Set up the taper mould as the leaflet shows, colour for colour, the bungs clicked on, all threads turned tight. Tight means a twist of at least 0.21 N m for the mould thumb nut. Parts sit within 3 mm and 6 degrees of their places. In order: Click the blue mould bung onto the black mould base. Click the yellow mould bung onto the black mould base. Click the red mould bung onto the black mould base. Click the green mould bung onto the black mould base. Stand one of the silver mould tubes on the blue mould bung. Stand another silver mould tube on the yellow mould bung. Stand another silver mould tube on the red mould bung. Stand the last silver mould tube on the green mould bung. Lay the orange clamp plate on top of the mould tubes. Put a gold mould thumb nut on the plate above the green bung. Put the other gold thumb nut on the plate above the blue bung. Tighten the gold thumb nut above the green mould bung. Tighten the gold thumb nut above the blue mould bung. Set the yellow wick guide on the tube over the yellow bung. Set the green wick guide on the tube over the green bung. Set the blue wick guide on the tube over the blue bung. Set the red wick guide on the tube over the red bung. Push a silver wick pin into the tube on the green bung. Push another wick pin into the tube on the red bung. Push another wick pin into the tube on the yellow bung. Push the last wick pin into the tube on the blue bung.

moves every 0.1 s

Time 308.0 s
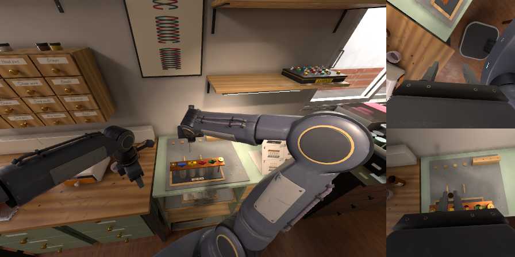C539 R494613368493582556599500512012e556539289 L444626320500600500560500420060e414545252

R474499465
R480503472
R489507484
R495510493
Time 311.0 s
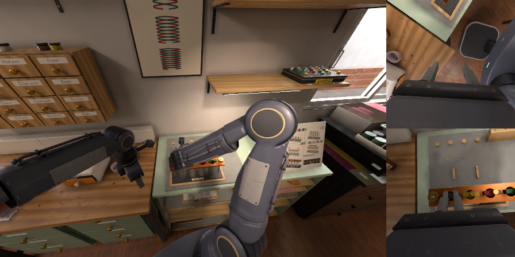C539 R486645356493583556599500512012e543542307 L444626320500600500560500420060e414545252

hold
hold
R501499499501500500514
hold
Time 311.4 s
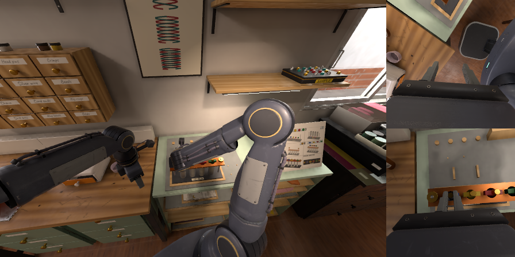C539 R485647356493583555599500512012e542542307 L444626320500600500560500420060e414545252

R500499499500500500500
hold
hold
hold
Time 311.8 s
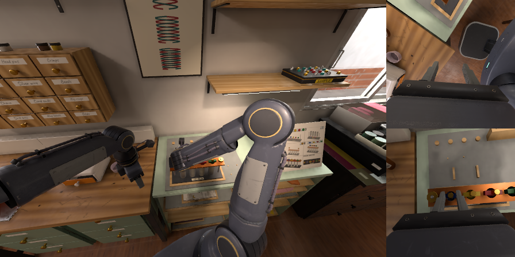C539 R486647356493583555599500512026e542542307 L444626320500600500560500420060e414545252

hold
hold
R501488499 L500499499500500500540
R504478498 L500499499500500500540
R518476498498500500500 L501499498500500500540
